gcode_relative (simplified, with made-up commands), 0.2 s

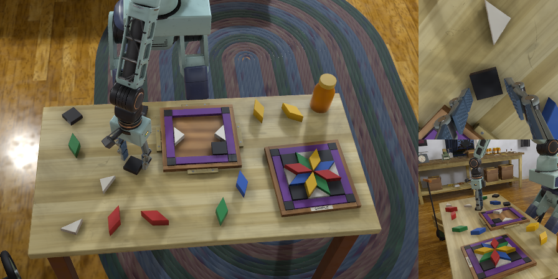R 482 -88 33, 0 0 -100, -51 -86 0, 58. Base. Camera 1348 -12 1334, -57 9 -81, 10 99 4

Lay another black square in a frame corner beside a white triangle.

G91 G1 X0.0 Y0.0 Z0.0 A0.2 B-0.4 C0.0 S40.4
